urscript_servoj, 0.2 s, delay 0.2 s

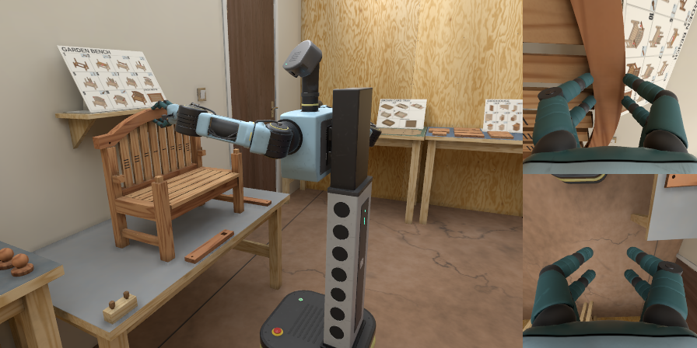R joints -61 50 85 134 89 -115 5, 217 -471 297, 0 0 -100, 100 -1 0, 44, tips 19 -30 131, 19 30 131, -19 30 131, -19 -30 131. L joints 107 29 -102 90 12 -60 -84, 722 111 524, 100 4 1, -1 3 100, 37, tips 19 24 129, 19 -29 131, -19 -28 131, -19 25 130. Torso joints 598. Base. Camera -411 1147 648, 49 -83 -27, -86 -50 -3
servoj([-1.0561, 0.8706, 1.4806, 2.3398, 1.5484, -2.0152, 0.0845]) # right
rq_move(155) # right
set_thumb([0.019, -0.030, 0.131]) # right
set_index([0.019, 0.030, 0.131]) # right
set_middle([-0.019, 0.030, 0.131]) # right
set_ring([-0.019, -0.030, 0.131]) # right
servoj([1.8663, 0.5141, -1.7819, 1.5636, 0.2044, -1.0552, -1.4604]) # left
rq_move(171) # left
set_thumb([0.019, 0.024, 0.129]) # left
set_index([0.019, -0.029, 0.131]) # left
set_middle([-0.019, -0.028, 0.131]) # left
set_ring([-0.019, 0.025, 0.130]) # left
set_torso([0.598])
set_base([0.000, 0.000, 0.0000])

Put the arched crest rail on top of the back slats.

servoj([-1.0561, 0.8637, 1.4813, 2.3425, 1.5461, -2.0142, 0.0799]) # right
rq_move(154) # right
set_ring([-0.019, -0.029, 0.131]) # right
servoj([1.8589, 0.5161, -1.7790, 1.5699, 0.1842, -1.0615, -1.4519]) # left
rq_move(205) # left
set_thumb([0.019, -0.005, 0.116]) # left
set_index([0.019, 0.021, 0.103]) # left
set_middle([-0.019, 0.021, 0.102]) # left
set_ring([-0.019, -0.020, 0.103]) # left
set_base([0.000, 0.000, -0.0002])
